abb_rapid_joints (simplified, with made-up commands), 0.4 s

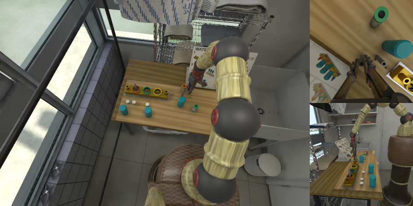R joints 5 42 35 72 0 31 -41, 657 -57 90, 0 0 -100, -58 82 0, 15. Torso joints 400. Base. Camera 44 194 1070, 44 2 -90, 5 -100 0
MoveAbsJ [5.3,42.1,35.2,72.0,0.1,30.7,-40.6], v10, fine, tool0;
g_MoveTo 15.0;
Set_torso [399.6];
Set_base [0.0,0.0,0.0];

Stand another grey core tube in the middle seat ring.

MoveAbsJ [5.1,36.2,34.2,75.4,0.1,34.4,-40.3], v150, fine, tool0;
g_MoveTo 0.0;
Set_base [0.1,0.1,0.0];
